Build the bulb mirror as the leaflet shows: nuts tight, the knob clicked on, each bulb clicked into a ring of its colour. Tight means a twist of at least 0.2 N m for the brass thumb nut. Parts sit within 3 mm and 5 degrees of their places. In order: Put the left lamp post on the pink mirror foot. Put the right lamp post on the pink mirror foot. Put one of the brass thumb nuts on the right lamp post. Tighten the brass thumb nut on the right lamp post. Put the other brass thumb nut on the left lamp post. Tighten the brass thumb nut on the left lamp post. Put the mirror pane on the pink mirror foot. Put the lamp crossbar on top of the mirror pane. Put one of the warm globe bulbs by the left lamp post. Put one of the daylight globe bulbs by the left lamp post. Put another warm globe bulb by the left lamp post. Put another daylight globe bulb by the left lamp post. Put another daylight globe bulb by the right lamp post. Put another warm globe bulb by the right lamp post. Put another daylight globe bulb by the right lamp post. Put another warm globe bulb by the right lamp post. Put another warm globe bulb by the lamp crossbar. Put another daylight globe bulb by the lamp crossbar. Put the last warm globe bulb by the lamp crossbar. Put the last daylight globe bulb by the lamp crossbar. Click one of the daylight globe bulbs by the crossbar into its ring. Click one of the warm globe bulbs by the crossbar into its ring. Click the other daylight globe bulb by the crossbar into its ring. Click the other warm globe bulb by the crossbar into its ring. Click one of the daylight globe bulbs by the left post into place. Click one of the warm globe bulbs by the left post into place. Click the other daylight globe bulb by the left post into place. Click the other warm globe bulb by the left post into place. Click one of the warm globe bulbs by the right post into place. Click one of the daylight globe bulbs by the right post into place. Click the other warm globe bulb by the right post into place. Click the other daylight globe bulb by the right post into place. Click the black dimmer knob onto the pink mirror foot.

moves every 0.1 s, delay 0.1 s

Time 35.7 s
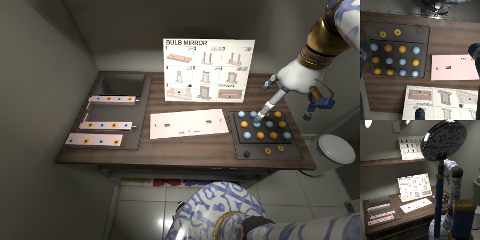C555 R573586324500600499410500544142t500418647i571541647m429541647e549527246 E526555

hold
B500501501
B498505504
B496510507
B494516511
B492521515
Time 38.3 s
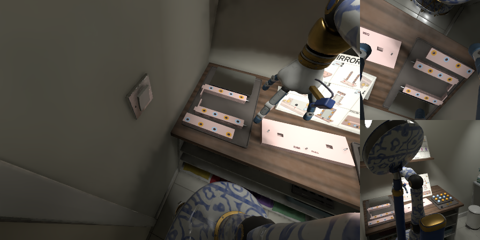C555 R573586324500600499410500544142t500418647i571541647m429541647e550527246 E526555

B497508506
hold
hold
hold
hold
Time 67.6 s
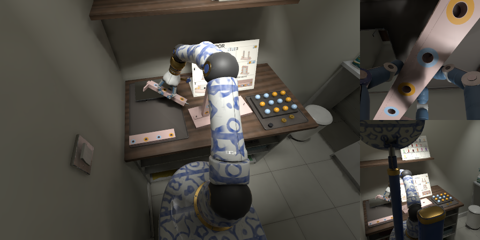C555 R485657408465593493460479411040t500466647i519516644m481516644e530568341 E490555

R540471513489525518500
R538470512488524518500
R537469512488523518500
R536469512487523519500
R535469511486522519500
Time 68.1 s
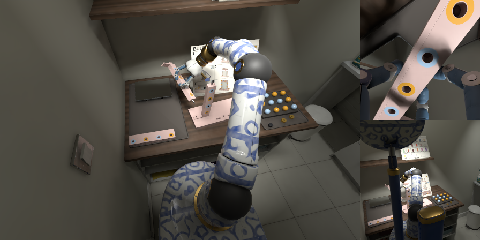C555 R505641415435576498438446443039t500466647i518516644m481516644e551567339 E490555

R534471511485521519500
R533473511484520519500e523511498
R532477509483519519500
R532481508483519519500
R532486506482518519500
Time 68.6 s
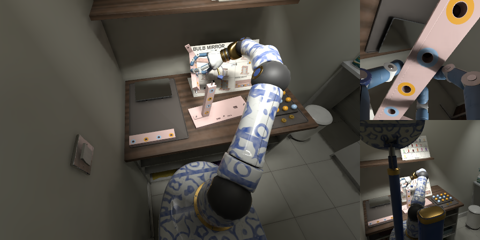C555 R522626421414550509449415487039t500465647i518516644m481516644e565572337 E490555

R532489504481518519500
R532494502481518519500
R532499500481517519500
R532505497480517518500
R532510495480517518500
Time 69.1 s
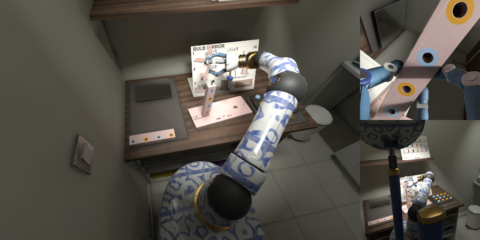C555 R539622423407525526484406531039t500465647i518516644m481516644e577577333 E490555

R533514492480517518500
R533518490480518518500
R533520488480518517500
R533521485481518517500
R533522484482519517500
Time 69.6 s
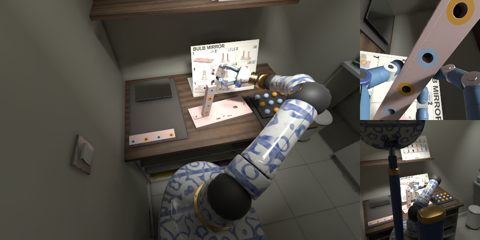C555 R557630419414509550528426561039t500466647i518516644m481516644e589578324 E490555

R532522483483520518500
R531519482484520518500
R530516481485520518500e512494478
R530514480486521519500
R529511480488522519500
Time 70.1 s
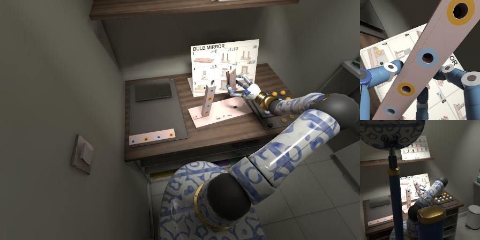C555 R574640410437503577571462559039t500466647i518516644m481516644e598577312 E490555

R527508481490521519500
R525505482492520519500
R520503486494516515500
R513501490497511510500
R506500495499506505500
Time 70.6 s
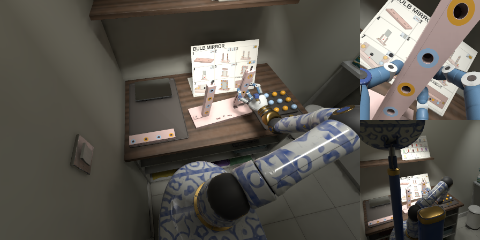C555 R588644401467500594594497533039t500466647i518516644m481516644e603574300 E490555

hold
hold
R500500500500500500500
hold
R500501500500499500500i495490496m507491496
R499504501499498500500
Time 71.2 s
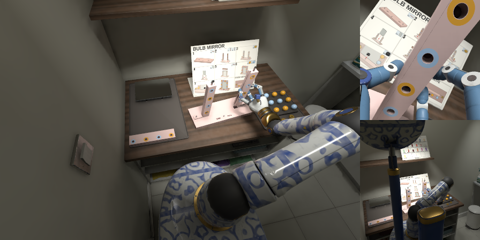C555 R589644401470500595595500530039t500466647i518516644m481516644e604574298 E490555

R499508502499497500500
R499511502499496500500
R499511501500496500500
R499510501500498500500
R500508500
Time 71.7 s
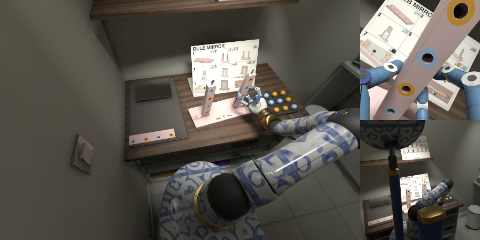C555 R588649401465501593594500535039t500466647i518516644m481516644e605578300 E490555

R500507500
R500506500
R500505500
R500504500
hold
